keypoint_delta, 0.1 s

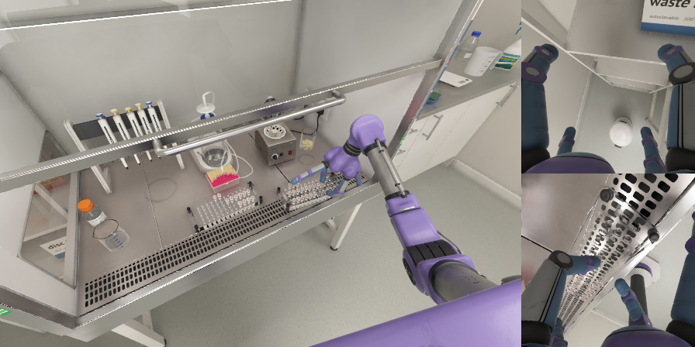R 255 668 585, -26 97 0, 19 5 -98, 42, tips 0 -31 179, 146 0 157, 0 31 179, -146 0 157. L -886 238 243, -52 80 30, 20 -23 95, 195, tips 0 110 179, 110 0 179, 0 -110 179, -110 0 179. Camera 731, 0 72 70, 100 0 0

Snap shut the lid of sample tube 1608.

R500509499501501495499499504t500500500m500500501r500500500 L500500500
